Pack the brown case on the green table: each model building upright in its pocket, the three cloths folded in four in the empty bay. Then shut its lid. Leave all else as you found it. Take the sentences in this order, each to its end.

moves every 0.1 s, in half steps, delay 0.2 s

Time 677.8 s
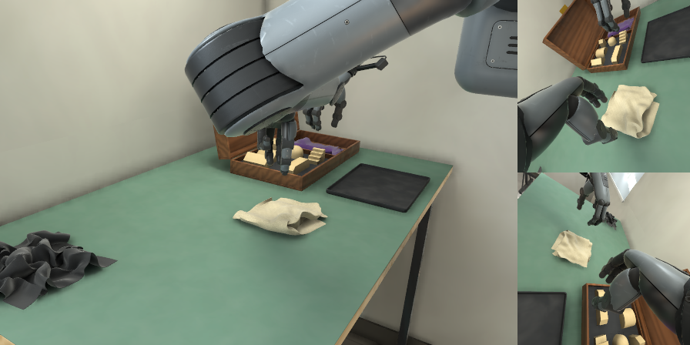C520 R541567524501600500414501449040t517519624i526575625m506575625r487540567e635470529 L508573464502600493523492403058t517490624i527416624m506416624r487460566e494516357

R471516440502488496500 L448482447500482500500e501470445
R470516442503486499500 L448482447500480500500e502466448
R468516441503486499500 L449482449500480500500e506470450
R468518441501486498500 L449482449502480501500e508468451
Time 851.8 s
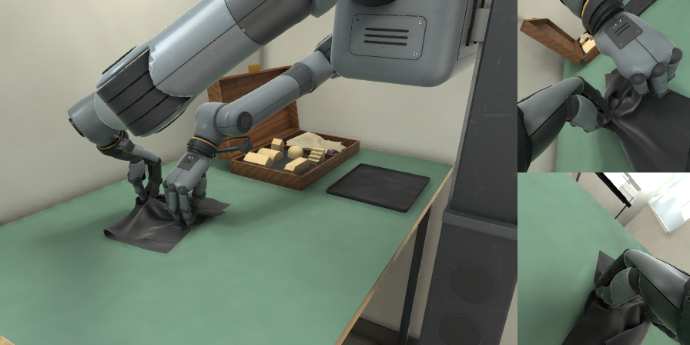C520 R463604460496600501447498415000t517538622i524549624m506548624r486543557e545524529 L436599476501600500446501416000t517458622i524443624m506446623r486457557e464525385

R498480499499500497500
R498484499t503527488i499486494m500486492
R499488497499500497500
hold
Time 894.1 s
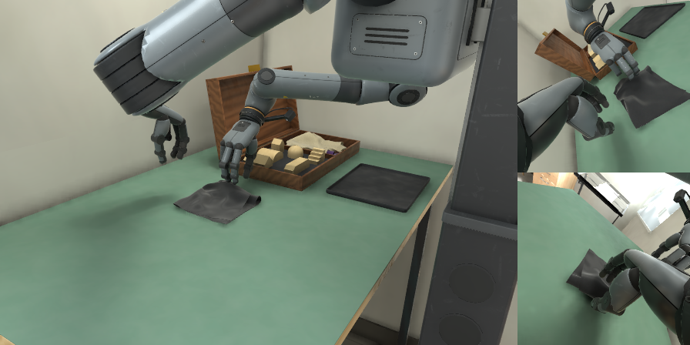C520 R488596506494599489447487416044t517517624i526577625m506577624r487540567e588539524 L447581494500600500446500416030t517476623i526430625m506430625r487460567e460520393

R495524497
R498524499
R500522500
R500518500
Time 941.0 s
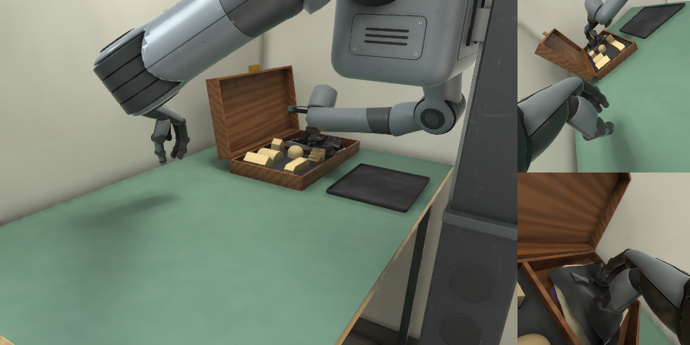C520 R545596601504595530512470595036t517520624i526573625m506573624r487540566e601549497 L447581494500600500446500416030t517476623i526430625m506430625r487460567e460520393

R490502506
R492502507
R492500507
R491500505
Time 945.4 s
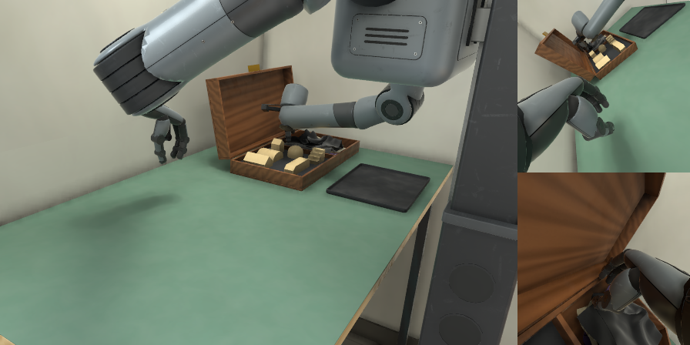C520 R526598613504595530512469594037t517520624i526574624m506573624r487540566e582548510 L447581494500600500446500416030t517476623i526430625m506430625r487460567e460520393

R504480497 L502500501
R504468495
R509462495
R519464493496506500500
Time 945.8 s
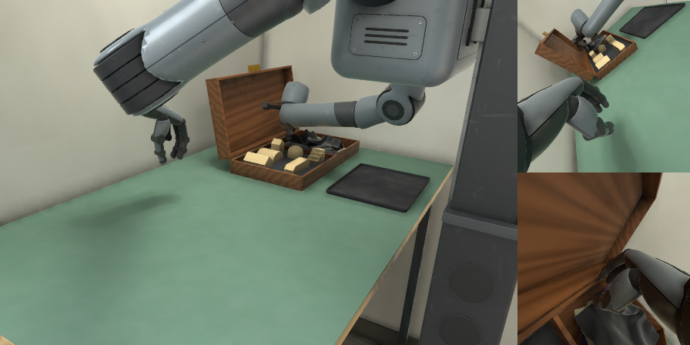C520 R527596613504595530512469594036t517520624i526573625m506573624r487540566e583548509 L447581494500600500446500416030t517476623i526430625m506430625r487460567e460520393

R528470493493510501500
R532476493490512502500 L498500499
R539480492488516503500
R540482490488516503500
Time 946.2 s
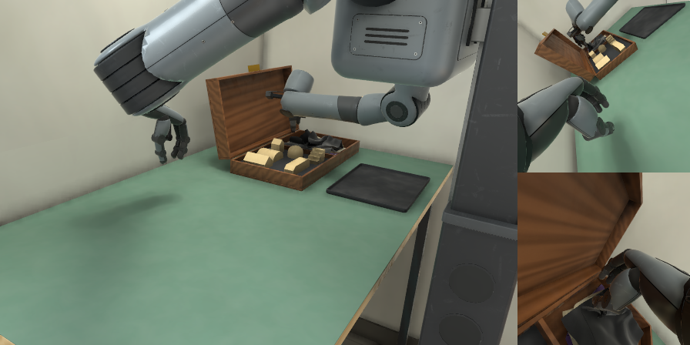C520 R531588611504596528516472595036t517520624i526573625m506573624r487540566e585548508 L447581495500600500446500416030t517476623i526430625m506430625r487460567e460520393

R542482491489516504500
R541482493489516504500
R539484492488516503500
R541482493488516503500
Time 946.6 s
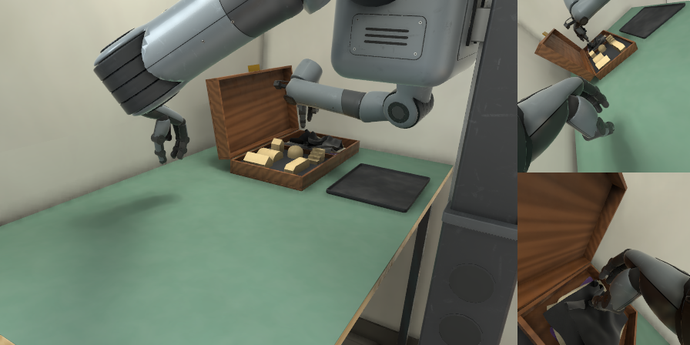C520 R540584609504598519528481594036t517520624i526573625m506573624r487540566e586549506 L447581495500600500446500416030t517476623i526430625m506430625r487460567e460520393

R541482493488516503500
R542482491489514504500
R539484492489514504500e509498504
R537484493489514504500
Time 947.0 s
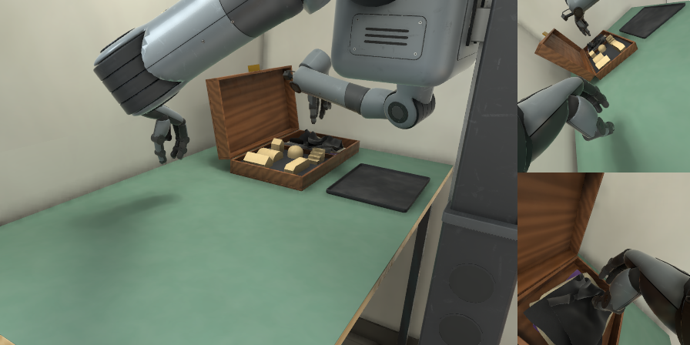C520 R549581607503600509539490592036t517520624i526573625m506573624r487540566e586549505 L447581495500600500446500416030t517476623i526430625m506430625r487460567e460520393

R531486495490512502500
R522492495493508501500
R512494497496506500500
R505496498
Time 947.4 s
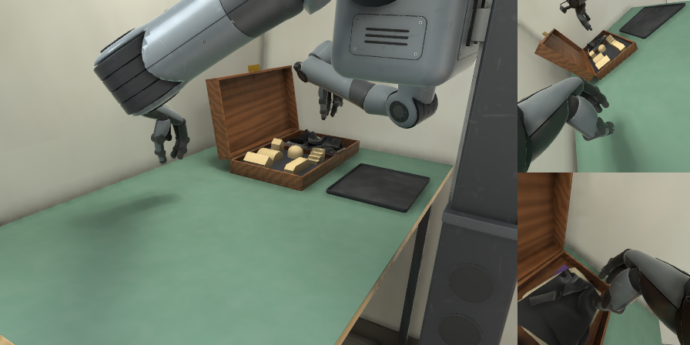C520 R557577605500600502548498588036t517520624i526573625m506573624r487540566e588549506 L447581495500600500446500416030t517476623i526430625m506430625r487460567e460520393

hold
hold
R497502501500498500500
R496502500500494500500
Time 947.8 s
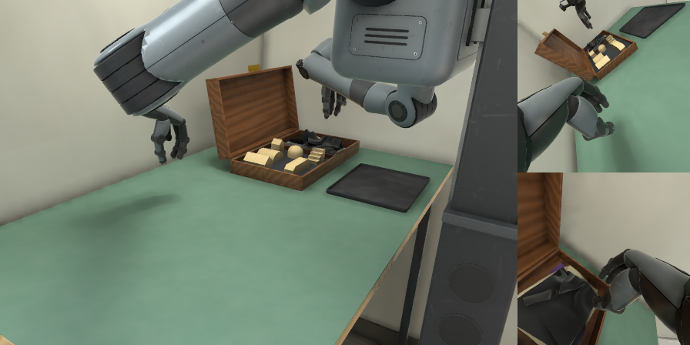C520 R558577605500600500550500586036t517520624i526573625m506573624r487540566e588549506 L447581494500600500446500416030t517476623i526430625m506430625r487460567e460520393

R492504498500492500500
R489504499500492500500
R487506499500490500500
R485506499500486500500
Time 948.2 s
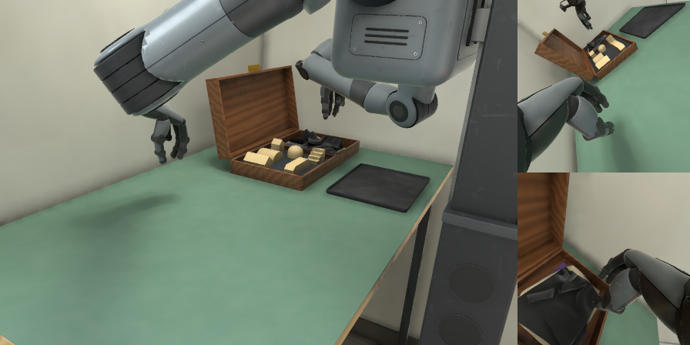C520 R557577605500600500547500588036t517520624i526573625m506573624r487540566e588549506 L447581495500600500446500416030t517476623i526430625m506430625r487460567e460520393

R483508499500484500500
R481508498500484500500
R479510497500482500500
R478508499502482501500
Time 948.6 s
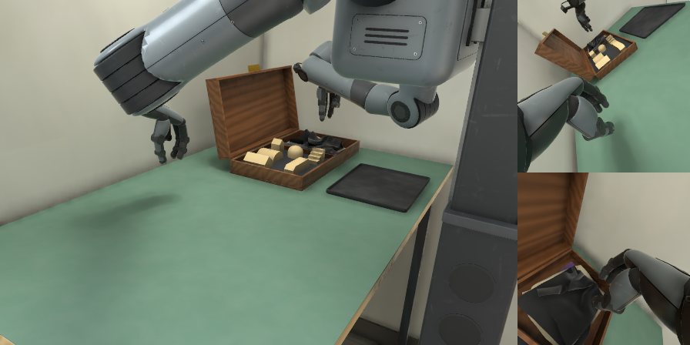C520 R554579605500600500537500593036t517520624i526573625m506573624r487540566e589549506 L447581495500600500446500416030t517476623i526430625m506430625r487460567e460520393

R480508500502482501500
R480508500500482500500
R479510497500482500500
R479510497500484500500
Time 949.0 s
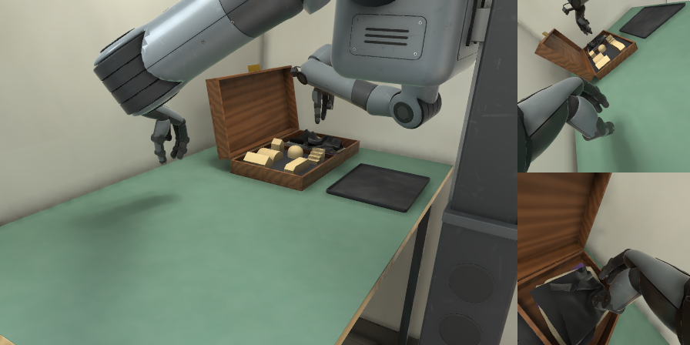C520 R549581604500600500524499597036t517520624i526573625m506573624r487540566e590549505 L447581494500600500446500416030t517476623i526430625m506430625r487460567e460520393

R480508500500484500500
R480508500499482502500
R480510500499482502500
R481510498500482500500
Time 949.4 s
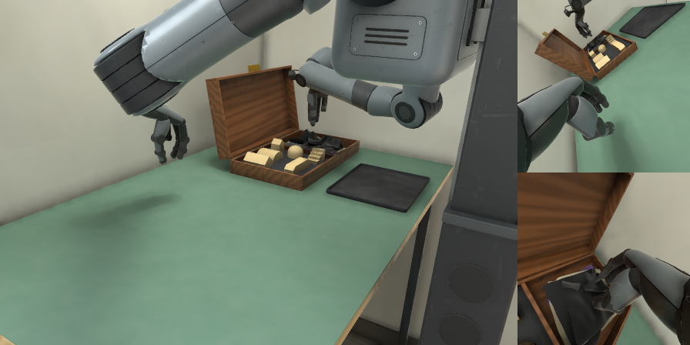C520 R544583604500600500511500599036t517520624i526573625m506573624r487540566e591548506 L447581494500600500446500416030t517476623i526430625m506430625r487460567e460520393

R479508497500482500500
R479510497500482500500
R480510500500482500500
R480508500500482500500
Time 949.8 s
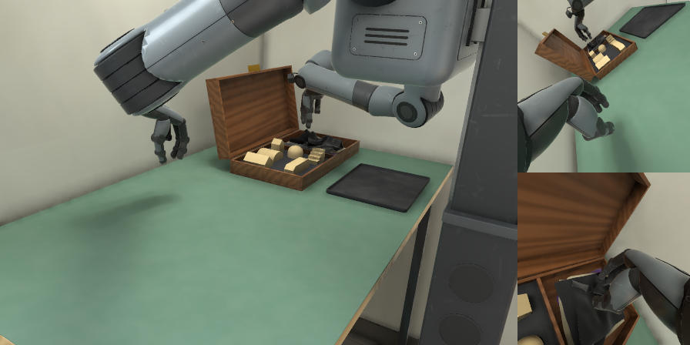C520 R540585604500600500497500600036t517520624i526573625m506573624r487540566e592548506 L447581495500600500446500416030t517476623i526430625m506430625r487460567e460520393

R480508500500484500500
R480510500499484502500
R482516500500486500500
R484524501500490500500
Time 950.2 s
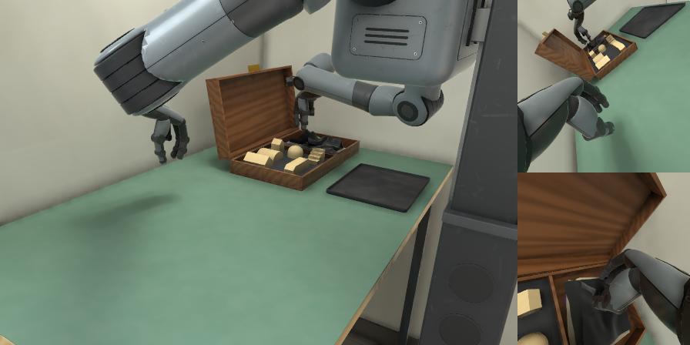C520 R535587604501600500484500599036t517520624i526573625m506573624r487540566e592547508 L447581495500600500446500416030t517476623i526430625m506430625r487460567e460520393

R488532501500494500500
R492536503
R494532504
R496528505
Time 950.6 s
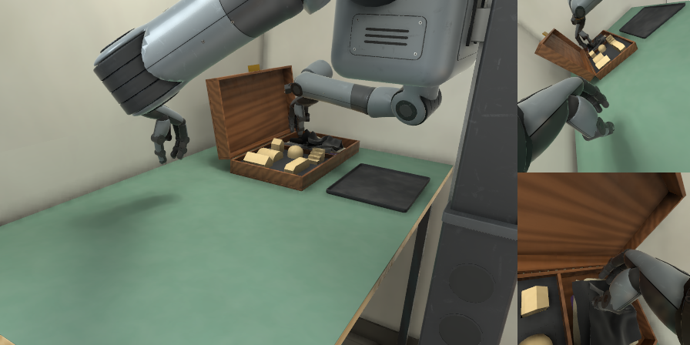C520 R532593604501600500478500597036t517520624i526573625m506573624r487540566e591547509 L447581495500600500446500416030t517476623i526430625m506430625r487460567e460520393

R496520503
R497514501
R498508499
hold
